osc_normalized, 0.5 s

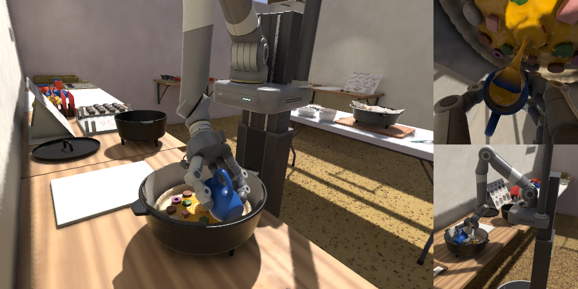R 456 274 123, 28 73 -63, -94 7 -33, 68, tips 0 -47 176, 30 29 178, 0 44 178, -30 34 178. Base. Camera 810 601 439, -66 -66 -35, -72 70 5

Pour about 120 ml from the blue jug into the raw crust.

[-0.002, -0.020, 0.008, 0.160, -0.030, -0.003, 0.31, 0.000, 0.000, 0.000, 0.000, 0.000, 0.000, 0.000, 0.000, 0.000, 0.000, 0.000, 0.000, 0.000, 0.000, 0.000]
